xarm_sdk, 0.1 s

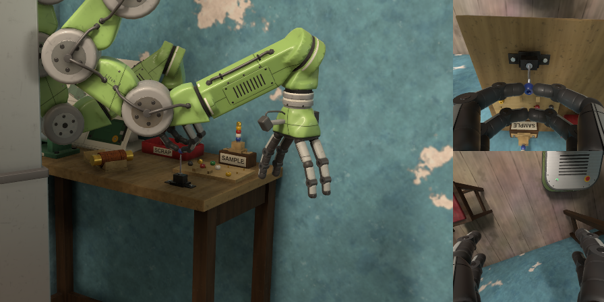R 347 -370 981, 0 0 -100, 0 100 0, 126, tips 18 -74 147, 18 74 147, -18 74 147, -18 -74 147. L 450 168 915, 27 10 -96, -35 94 0, 9, tips 18 12 131, 18 -12 131, -18 -7 130, -18 7 130. Base. Camera -628 -1428 1395, 59 77 -24, 80 -60 3
right.set_servo_cartesian([347.0, -370.5, 980.8, 180.0, -0.1, 180.0])
right.set_gripper_position(850)
right.move_thumb(18.4, -73.8, 146.7)
right.move_index(18.4, 73.7, 146.7)
right.move_middle(-18.4, 73.7, 146.7)
right.move_ring(-18.4, -73.7, 146.7)
left.set_servo_cartesian([450.3, 167.8, 914.5, -179.9, 16.9, -159.3])
left.set_gripper_position(58)
left.move_thumb(18.4, 12.2, 131.1)
left.move_index(18.4, -12.5, 130.7)
left.move_middle(-18.4, -6.6, 129.5)
left.move_ring(-18.4, 6.8, 129.7)
base.move(0.0, 0.0, 0.0)

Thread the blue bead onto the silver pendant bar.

right.set_servo_cartesian([346.8, -370.4, 980.8, 180.0, 0.0, 180.0])
left.set_servo_cartesian([449.2, 167.8, 904.3, -179.8, 16.9, -159.2])
left.set_gripper_position(0)
left.move_thumb(18.4, 9.5, 129.3)
left.move_index(18.4, -8.2, 128.8)
left.move_middle(-18.4, -5.1, 128.6)
left.move_ring(-18.4, 5.1, 128.8)
base.move(0.1, -0.1, 0.0)
